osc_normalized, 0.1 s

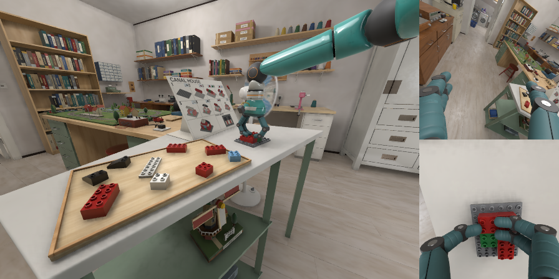R 427 -565 28, -2 0 -100, 99 -10 -2, 19, tips 0 -20 130, 12 16 130, -12 16 130. L 155 417 379, 93 1 -37, 15 -92 37, 126, tips 0 75 145, 12 -74 147, -12 -74 147. Base. Head -45 19. Camera 168 -66 202, 67 -67 -32, -71 -71 0

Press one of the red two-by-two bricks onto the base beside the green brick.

[-0.001, -0.001, 0.008, 0.000, 0.000, 0.000, 0.64, 0.000, 0.000, 0.000, 0.000, 0.000, 0.000, 0.000, 0.000, 0.000, 0.000, 0.000, 0.000, 0.000, 0.000, 0.000, -1.00, 0.000, 0.000, 0.000, 0.000, 0.000, 0.000, 0.000, 0.000, 0.000, 0.000, 0.000, 0.000, 0.000, 0.000]
